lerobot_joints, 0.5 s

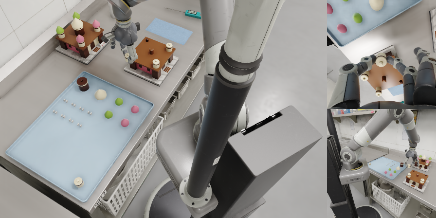R joints 26 42 43 101 -52 61 14, 613 60 149, 0 1 -100, 100 3 0, 25, tips 0 -26 175, 30 95 176, 0 22 178, -30 95 176. Torso joints 890. Base. Camera -227 360 1031, 49 -28 -83, -49 -87 1
{"j1.pos": 26.4, "j2.pos": 42.2, "j3.pos": 43.4, "j4.pos": 100.5, "j5.pos": -51.6, "j6.pos": 60.8, "j7.pos": 14.2, "grip.pos": 16, "thumb_x.pos": 0.0, "thumb_y.pos": -25.6, "thumb_z.pos": 175.5, "index_x.pos": 30.3, "index_y.pos": 94.8, "index_z.pos": 175.9, "middle_x.pos": 0.0, "middle_y.pos": 22.2, "middle_z.pos": 177.5, "ring_x.pos": -30.3, "ring_y.pos": 94.8, "ring_z.pos": 176.0, "t1.pos": 889.6, "forward.pos": 0.0, "left.pos": 0.0, "turn_left.pos": 0.0}

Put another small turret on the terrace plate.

{"j1.pos": 27.2, "j2.pos": 46.6, "j3.pos": 41.4, "j4.pos": 92.1, "j5.pos": -53.2, "j6.pos": 64.6, "j7.pos": 7.1, "grip.pos": 7, "thumb_x.pos": 0.0, "thumb_y.pos": -19.2, "thumb_z.pos": 174.0, "index_x.pos": 30.3, "index_y.pos": 94.9, "index_z.pos": 175.9, "middle_x.pos": 0.0, "middle_y.pos": 11.8, "middle_z.pos": 174.4, "ring_x.pos": -30.3, "ring_y.pos": 94.9, "ring_z.pos": 175.9, "t1.pos": 890.2, "forward.pos": -0.1, "left.pos": 0.0, "turn_left.pos": 0.0}
